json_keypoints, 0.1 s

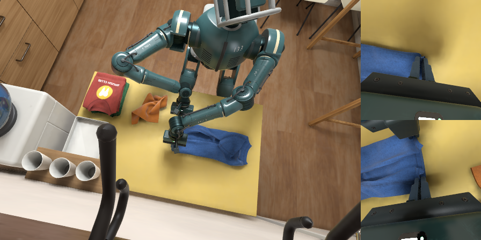R 417 -121 779, 55 5 -83, 1 -100 -6, 4. L 549 -124 778, 30 5 -95, 0 -100 -5, 8. Base. Camera 750 -115 1796, -33 -1 -94, -20 98 6
{"right": {"points": [350.7, -127.5, 878.6, 416.6, -109.4, 779.3, 416.9, -133.1, 778.0]}, "left": {"points": [513.4, -130.2, 892.2, 549.2, -138.0, 777.1, 549.1, -110.4, 778.5]}, "base": [0.0, 0.0, 0.000]}

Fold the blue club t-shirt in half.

{"right": {"points": [350.9, -128.0, 876.5, 416.3, -109.6, 776.8, 416.6, -134.7, 775.5]}, "left": {"points": [514.5, -130.4, 889.9, 549.8, -138.4, 774.6, 549.7, -110.2, 776.1]}, "base": [0.1, 0.1, 0.000]}
